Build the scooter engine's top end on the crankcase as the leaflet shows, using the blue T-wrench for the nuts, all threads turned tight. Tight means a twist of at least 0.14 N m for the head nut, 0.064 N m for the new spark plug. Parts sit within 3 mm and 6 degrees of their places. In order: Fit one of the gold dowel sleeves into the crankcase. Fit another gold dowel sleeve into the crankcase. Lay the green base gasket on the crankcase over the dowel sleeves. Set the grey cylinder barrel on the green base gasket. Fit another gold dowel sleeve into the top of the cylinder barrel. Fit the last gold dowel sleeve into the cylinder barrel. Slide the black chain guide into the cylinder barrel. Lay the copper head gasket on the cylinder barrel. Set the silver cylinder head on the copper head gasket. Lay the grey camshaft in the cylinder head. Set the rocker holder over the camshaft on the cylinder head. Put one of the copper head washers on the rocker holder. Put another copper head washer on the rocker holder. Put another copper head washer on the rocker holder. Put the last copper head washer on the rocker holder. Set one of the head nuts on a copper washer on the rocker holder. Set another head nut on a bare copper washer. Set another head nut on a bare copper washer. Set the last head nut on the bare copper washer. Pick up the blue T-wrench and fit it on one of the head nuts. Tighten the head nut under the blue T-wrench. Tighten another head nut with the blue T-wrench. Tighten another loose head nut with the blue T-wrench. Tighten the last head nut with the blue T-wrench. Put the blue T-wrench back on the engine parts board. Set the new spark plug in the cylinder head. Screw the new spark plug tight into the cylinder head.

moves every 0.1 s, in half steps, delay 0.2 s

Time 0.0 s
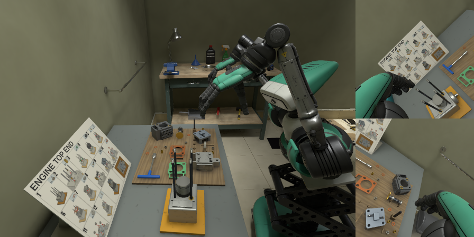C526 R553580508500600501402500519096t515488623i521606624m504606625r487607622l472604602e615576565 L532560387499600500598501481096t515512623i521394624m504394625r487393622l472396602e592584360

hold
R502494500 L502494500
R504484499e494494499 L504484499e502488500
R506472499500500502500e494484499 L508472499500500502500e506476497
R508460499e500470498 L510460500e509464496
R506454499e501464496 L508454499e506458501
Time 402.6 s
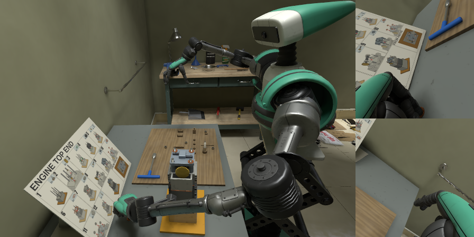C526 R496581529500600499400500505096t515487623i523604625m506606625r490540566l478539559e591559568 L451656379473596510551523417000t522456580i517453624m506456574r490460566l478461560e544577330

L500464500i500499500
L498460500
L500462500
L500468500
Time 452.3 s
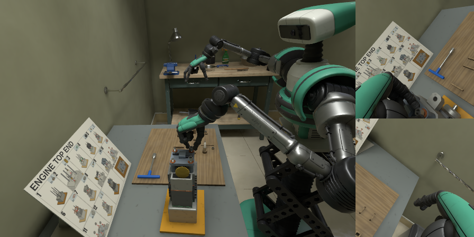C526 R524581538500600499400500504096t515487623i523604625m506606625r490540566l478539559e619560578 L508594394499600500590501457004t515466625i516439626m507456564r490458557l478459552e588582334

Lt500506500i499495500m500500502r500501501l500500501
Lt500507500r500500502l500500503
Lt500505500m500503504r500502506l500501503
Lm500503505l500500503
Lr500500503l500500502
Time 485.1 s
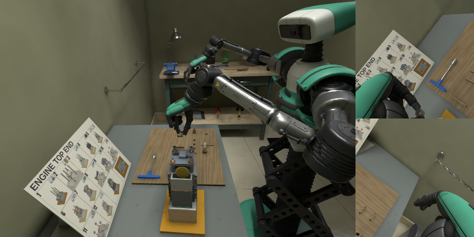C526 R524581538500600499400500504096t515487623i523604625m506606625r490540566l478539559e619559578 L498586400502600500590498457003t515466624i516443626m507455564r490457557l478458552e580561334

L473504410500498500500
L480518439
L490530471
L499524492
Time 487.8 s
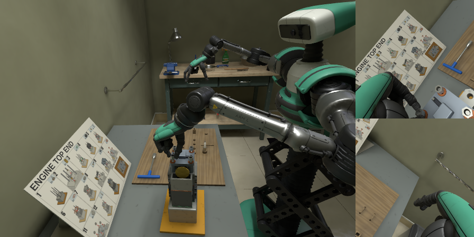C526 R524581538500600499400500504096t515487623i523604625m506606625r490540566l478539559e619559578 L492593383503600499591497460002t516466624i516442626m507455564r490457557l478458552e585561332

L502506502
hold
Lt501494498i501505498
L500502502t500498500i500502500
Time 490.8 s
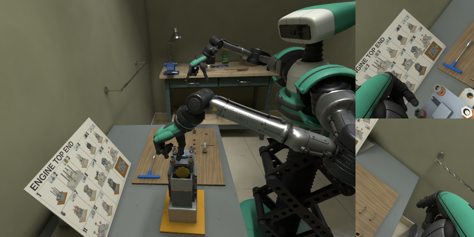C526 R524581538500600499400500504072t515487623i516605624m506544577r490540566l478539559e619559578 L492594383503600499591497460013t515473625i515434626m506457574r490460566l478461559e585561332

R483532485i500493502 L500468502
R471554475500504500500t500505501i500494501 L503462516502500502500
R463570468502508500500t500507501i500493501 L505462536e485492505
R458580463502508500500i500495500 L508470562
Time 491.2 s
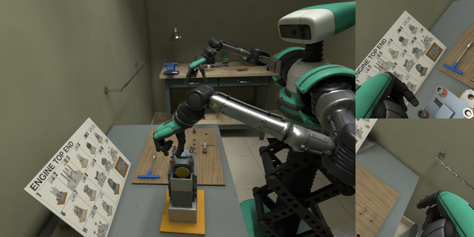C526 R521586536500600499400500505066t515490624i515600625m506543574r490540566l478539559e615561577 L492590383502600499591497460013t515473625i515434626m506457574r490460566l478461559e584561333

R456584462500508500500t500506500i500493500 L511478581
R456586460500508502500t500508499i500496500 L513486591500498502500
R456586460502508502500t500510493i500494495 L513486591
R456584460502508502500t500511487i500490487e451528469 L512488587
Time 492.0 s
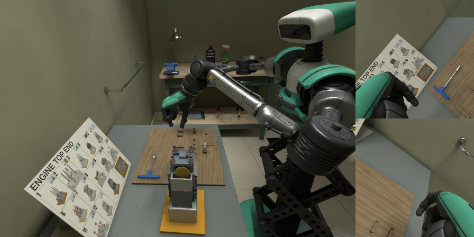C526 R503622519501600501401501516033t516514615i515581618m506543574r490540566l478539559e595575565 L496581416500600500592500461013t515473625i515434626m506457574r490460566l478461559e568561343

R461576465502508502500t501503491i501497492r500500501 L501498506
R470560471502506502500t500506495i501493497
R478540480500504502500i501494499
R488520490i500496500
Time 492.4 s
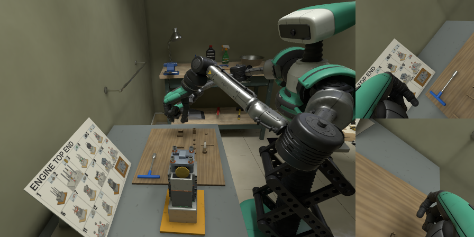C526 R495640511501600502402501522022t517520607i517573608m506543574r490540566l479539560e586582555 L497581420500600500592500461013t515473625i515434626m506457574r490460566l478461559e566561344

R498506498
Rt501502500i500499500
Rt500500499i500498499m500500499
R500500500500502500500t501500500i500499500m500501500 B500501501
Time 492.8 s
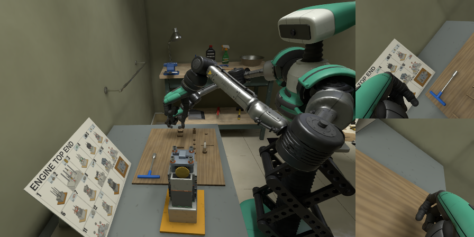C526 R492644509501600502403500523017t516524607i517568608m506543575r490540566l478539560e585583553 L497581420500600500592500461013t515473625i515434626m506457574r490460566l478461559e566561344

Rt500501499i500498499 B502508505
Rt500507498i501494498m500500498r500500498l501500498 B506521513
Rt500501500i500499500m500499500r499500500l501500500 B510535521
Rt500500501i499503501m500500501r500500501 B512547528
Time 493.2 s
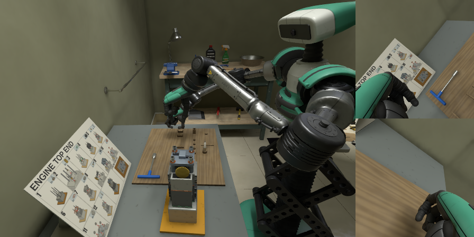C526 R491644506500600501403500523015t517525606i517566607m506544574r490540566l478539560e581583548 L497580417500600500593500462013t516473625i515434626m506457574r490460566l478461559e566561339

Ri499504501r500500501l500500501 B513554533
B513555534
B513551532
B511543527
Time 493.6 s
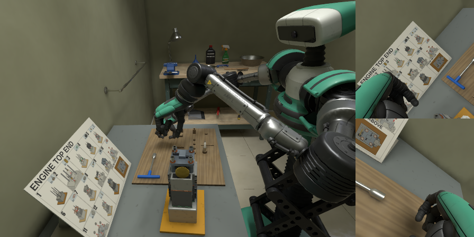C526 R477644472500600502401500514014t517527606i517567607m506544575r490540566l479539560e563583522 L490581384500600500596500471013t515473625i515434626m506457574r490460566l478461559e567561313

B508531520
B504517511
hold
hold
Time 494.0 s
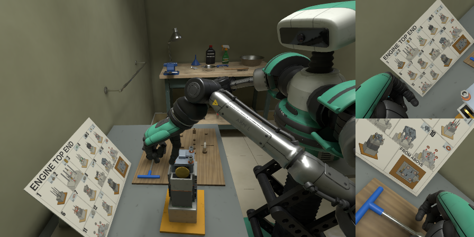C526 R469644447500600502400500507014t517527606i517568607m506544575r490540566l479539560e553583507 L488581359500600501597500477013t515473625i515434626m506457574r490460566l478461559e569561298

hold
hold
hold
hold
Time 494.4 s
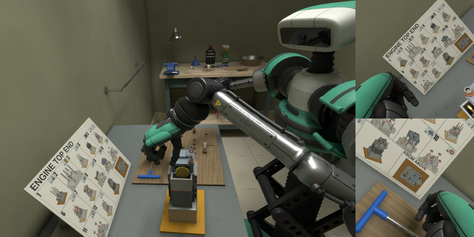C526 R469644446500600501400500507014t517526606i517568607m506544575r490540566l479539560e552583505 L489580359500600500597500478013t515473625i515434626m506457574r490460566l478461559e570561296

hold
hold
hold
R500502500
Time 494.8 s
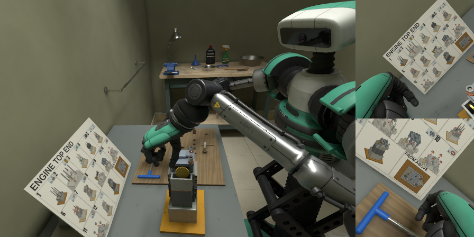C526 R469644445500600502400500507014t517526606i517568607m506544575r490540566l479539560e552583505 L488581358500600500597500478013t515473625i515434626m506457574r490460566l478461559e570561296

R498514498
R498528498
R498534498500498500500
R496532501
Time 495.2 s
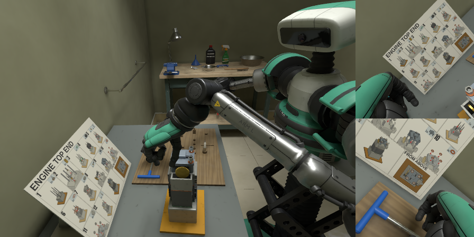C526 R468646445500600502400500507014t517526606i517568607m506544575r490540566l479539560e552584504 L488581358500600500597500478013t515473625i515434626m506457574r490460566l478461559e570561296

R498520500
hold
hold
hold
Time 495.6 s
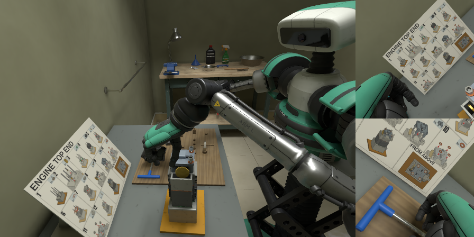C526 R468651445500600502400500506014t517526606i517568607m506544575r490540566l479539560e552586503 L488581359500600500597500478013t515473625i515434626m506457574r490460566l478461559e570561296

R492504489
R483512477
R480520471
R483522475500502500500
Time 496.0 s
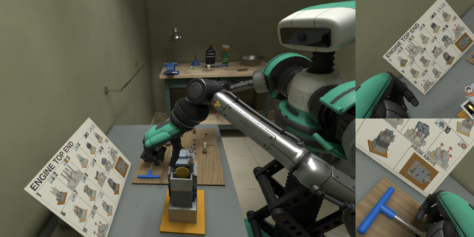C526 R466653443500600502400500506014t517526606i517568607m506544575r490540566l479539560e551587500 L488581359500600500597500478013t515473625i515434626m506457574r490460566l478461559e570561296

R491522483
R497522494
R500520502
R500516500
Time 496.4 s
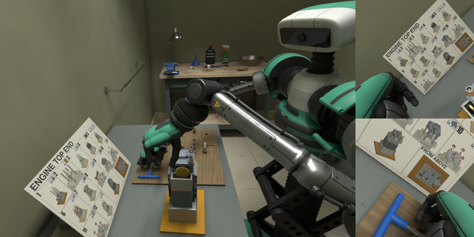C526 R464657439501600502400501506014t517526606i517568607m506544575r490540566l479539560e550589495 L488581358500600500597500478013t515473625i515434626m506457574r490460566l478461559e570561296

R500508498
hold
hold
Rt500503500i500498500
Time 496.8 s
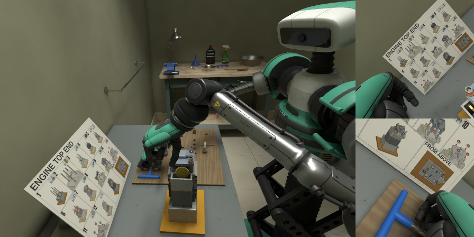C526 R464660439500600502400500506014t517526606i517568607m506544575r490540566l479539560e550590493 L488581358500600500597500478013t515473625i515434626m506457574r490460566l478461559e570561296

Rt501505500i501495500
hold
Rt500503500i500495500
Ri500495500
Rt500501500i501495500
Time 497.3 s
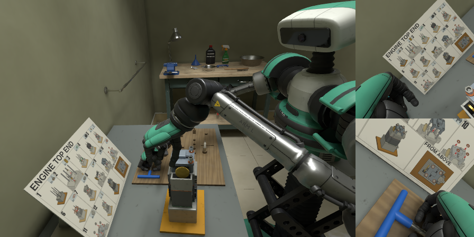C526 R464660439500600502400500506007t518531606i518563607m506544575r490540566l479539560e550590493 L488581359500600500597500478013t515473625i515434626m506457574r490460566l478461559e570561296

Rt500502500i501495500
Rt500503500i500495500
Rt500504500i500495500
Ri500501500
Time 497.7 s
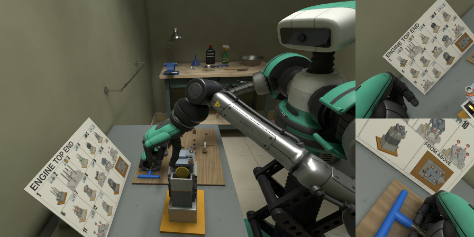C526 R464660439500600502400500506002t517533607i519557608m506544575r490540566l479539560e550590493 L488581358500600500597500478013t515473625i515434626m506457574r490460566l478461559e570561296

Rt501503498i501496498m500500499
Rt502511493i503488492m500500497r500500497l500500498
Rt502518488i504481487
Rt502520487i504481486m500500497r500500497l501500497
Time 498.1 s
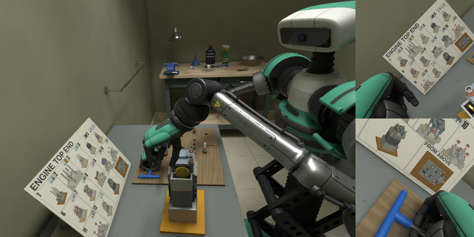C526 R464660439500600502400500506000t518536606i519555607m507544573r490540566l479539559e550590493 L488581358500600500597500478013t515473625i515434626m506457574r490460566l478461559e570561296

Rt503521487i505480486m500500497r500500497
Rt503520487m500500497r500500497l501501498
Rm500500497r500500497l500500498
R502492500m500500497r500500497l500500498
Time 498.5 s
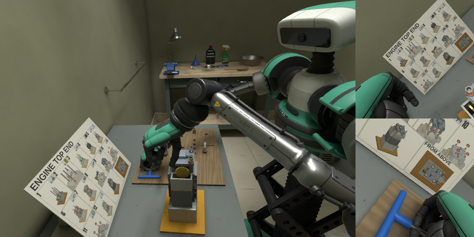C526 R464660439500600502400500506000t518537605i519554607m507544569r490540562l479540556e550590493 L488581358500600500597500478013t515473625i515434626m506457574r490460566l478461559e570561296

R502482500
R500470500m500500497r500501497l500501498e496482511
R500462500
R500460502m500500497l500501498
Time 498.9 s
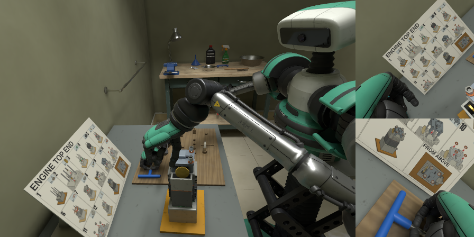C526 R464657439500600502400500506000t518537605i519554608m507544566r490540558l479540553e549589495 L488581358500600500597500478013t515473625i515434626m506457574r490460566l478461559e570561296

R500462502
R500478500i505480484m500501498r500501499l500501499
R500492500
hold
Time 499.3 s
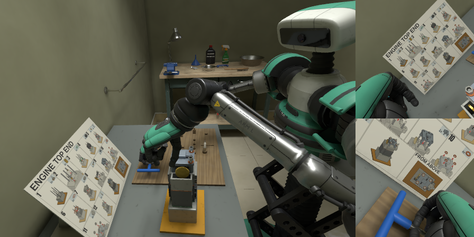C526 R464650439500600502400500506000t518537605i519554608m507544563r490541557l478541552e549586496 L488581358500600500597500478013t515473625i515434626m506457574r490460566l478461559e570561296

Rt503519488r499502499
R502494498498500500500 L502498502t499499500i500501500
R505484495492498500500 L504492509500506502500
R509470492485496497500 L506482519503514504500t500497500i500503500
